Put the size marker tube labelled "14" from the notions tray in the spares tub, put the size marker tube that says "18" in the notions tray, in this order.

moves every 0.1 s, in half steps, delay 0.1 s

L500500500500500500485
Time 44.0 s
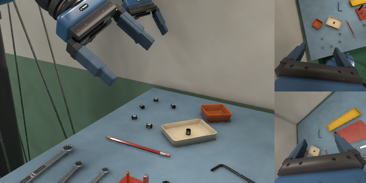C521 R497532366574561474441542431094e378504408 L510541471544579457418515444094e405500505

L504508487498500499500
L511522464496500499470
L519536441492502500500
L524548424488502499460
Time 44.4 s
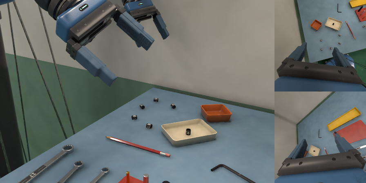C521 R497532366574561474441542431094e378504408 L513547461543577453418513444067e409501507

L530554413486502498500
L529556408486502498474
L528556410486500498500
L528556410485500500500
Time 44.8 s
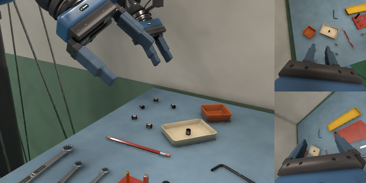C521 R497532366574561474441542431094e378504408 L519558444544572446418509444034e421504508

L528556410485502500500
L529554408486502498500
L528554410486502498500
L528554412486502498500
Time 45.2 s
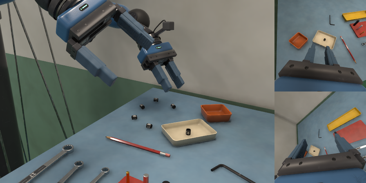C521 R497532366574561474441542431094e378504408 L526572421544565438417503444034e436506501

L525550422488502499500
L521540435490500499500
L514524458
L504510485498500499500
